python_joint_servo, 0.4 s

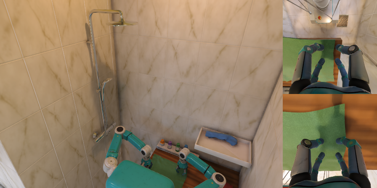R joints 75 53 -58 114 -92 97 29, 425 -180 42, 1 2 -100, -71 -71 -2, 48, tips 0 -29 123, 30 0 124, 0 32 124, -29 0 123. L joints 95 45 -75 132 -85 83 -119, 299 93 51, 0 -2 -100, -70 72 -1, 45, tips 0 29 123, 29 0 123, 0 -29 123, -29 0 123. Torso joints 332. Base. Camera -615 -357 1357, 77 42 -49, 47 -88 0
right.servo_j([1.308, 0.930, -1.014, 1.984, -1.610, 1.692, 0.511])
right.gripper.move(0.048)
right.move_thumb(0.000, -0.029, 0.123)
right.move_index(0.030, 0.000, 0.124)
right.move_middle(0.000, 0.032, 0.124)
right.move_ring(-0.029, 0.000, 0.123)
left.servo_j([1.659, 0.778, -1.318, 2.295, -1.479, 1.455, -2.082])
left.gripper.move(0.045)
left.move_thumb(0.000, 0.029, 0.123)
left.move_index(0.029, 0.000, 0.123)
left.move_middle(0.000, -0.029, 0.123)
left.move_ring(-0.029, 0.000, 0.123)
torso.move(0.332)
base.move(0.000, 0.000, 0.000)

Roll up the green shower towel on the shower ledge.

right.servo_j([1.413, 0.733, -1.056, 1.820, -1.622, 1.732, 0.562])
right.gripper.move(0.045)
right.move_index(0.029, 0.000, 0.123)
right.move_middle(0.000, 0.029, 0.124)
left.servo_j([1.652, 0.773, -1.312, 2.297, -1.494, 1.438, -2.076])
left.move_thumb(0.000, 0.028, 0.123)
